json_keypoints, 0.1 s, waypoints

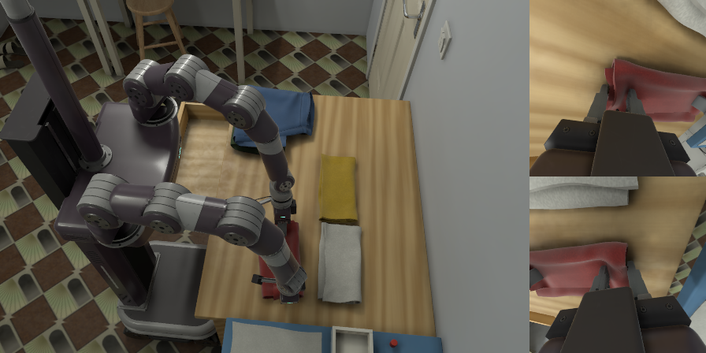R 486 -199 818, -4 21 -98, 16 -96 -21, 35. L 453 11 817, 3 -20 -98, 18 -96 20, 35. Base. Camera 483 -694 2140, -6 56 -83, 99 10 -1
{"right": {"points": [491.0, -223.3, 935.6, 481.7, -172.3, 824.0, 490.6, -225.1, 812.5]}, "left": {"points": [448.7, 35.0, 935.0, 457.7, -15.7, 823.1, 448.0, 37.6, 811.8]}, "base": [0.0, 0.0, 0.000]}

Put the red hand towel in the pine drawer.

{"right": {"points": [491.1, -224.0, 932.8, 481.5, -173.1, 822.0, 489.2, -218.8, 810.6]}, "left": {"points": [448.8, 36.9, 932.2, 457.1, -13.8, 821.3, 449.1, 31.2, 810.0]}, "base": [0.7, -0.4, 0.000]}
